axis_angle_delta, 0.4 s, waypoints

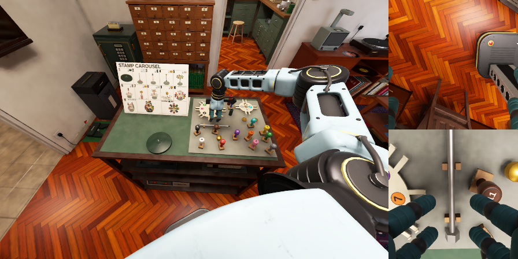R 511 -343 101, -1 1 -100, -87 49 1, 32, tips 19 -24 131, 19 24 131, -19 24 131, -19 -24 131. L 292 449 399, 0 0 -100, 0 -100 0, 112, tips 19 66 131, 19 -66 131, -19 -66 131, -19 66 131. Base. Head -26 52. Camera 120 -32 622, 55 -27 -79, -44 -90 0

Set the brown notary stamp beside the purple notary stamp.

right position: 0.1 -0.1 -2.0; rotation: -0.12 -0.99 -0.03 0.3; thumb: 0.0 0.0 0.0; index: 0.0 0.0 -0.1; middle: 0.0 0.0 0.1; ring: 0.0 0.0 0.1
left position: 0.0 0.0 0.0
base: 0.0 0.0 0.0
